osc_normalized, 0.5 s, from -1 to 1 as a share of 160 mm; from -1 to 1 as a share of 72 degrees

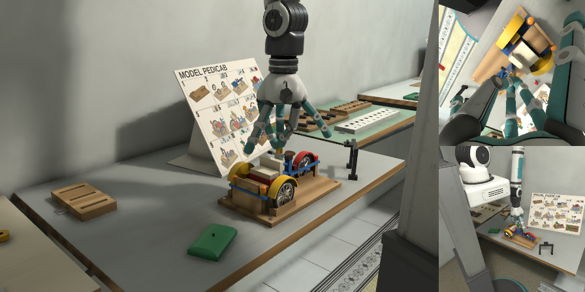R 311 85 136, -1 0 -100, 99 13 -1, 0, tips 0 -3 145, 108 -36 133, 6 4 149, -6 5 148, -107 -35 134. Base. Camera -358 525 388, 87 -38 -31, -41 -91 0

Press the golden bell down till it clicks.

[-0.007, -0.001, -0.080, 0.000, 0.000, 0.000, 0.38, 0.000, 0.069, -0.088, -0.032, 0.010, 0.025, -0.050, -0.071, -0.091, 0.044, -0.063, -0.090, 0.064, 0.020, 0.048, 0.000, 0.000, 0.000]
